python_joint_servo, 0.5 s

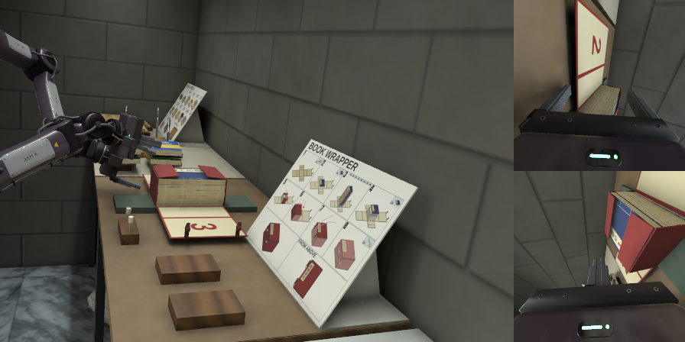R joints 16 15 -51 107 18 -37 -73, 572 68 185, 87 43 -26, -23 -11 -97, 0. L joints 65 52 -124 107 52 -50 -21, 561 203 76, 94 0 -34, 34 1 94, 105. Torso joints 741. Base. Camera 364 -1248 457, 35 90 -24, 93 -34 11
right.servo_j([0.287, 0.270, -0.893, 1.862, 0.319, -0.647, -1.271])
right.gripper.move(0.000)
left.servo_j([1.134, 0.900, -2.158, 1.862, 0.908, -0.868, -0.359])
left.gripper.move(0.105)
torso.move(0.741)
base.move(0.000, 0.000, 0.000)

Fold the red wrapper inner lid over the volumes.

right.servo_j([0.290, 0.265, -0.896, 1.858, 0.354, -0.649, -1.285])
left.servo_j([1.106, 0.878, -2.162, 1.827, 0.932, -0.856, -0.360])
